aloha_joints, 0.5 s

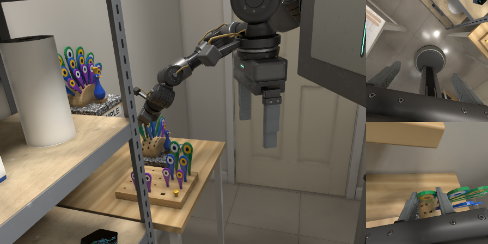R joints 49 58 -73 83 -33 -59 -77, 593 -590 186, 50 -57 -65, -44 -82 38, 38. L joints 119 21 -100 138 -70 19 -153, 361 139 440, 0 0 -100, 0 -100 0, 110. Torso joints 906. Base. Camera 540 624 663, -10 -92 -38, -99 14 -8
[2.086, 0.374, -1.745, 2.402, -1.224, 0.334, -2.666, 1.00, 0.863, 1.018, -1.279, 1.447, -0.568, -1.036, -1.350, 0.35, 0.906, 0.000, 0.000, 0.000]

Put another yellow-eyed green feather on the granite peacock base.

[2.086, 0.375, -1.744, 2.403, -1.224, 0.335, -2.666, 1.00, 0.863, 1.016, -1.270, 1.444, -0.588, -1.031, -1.344, 0.49, 0.906, 0.000, 0.000, 0.000]
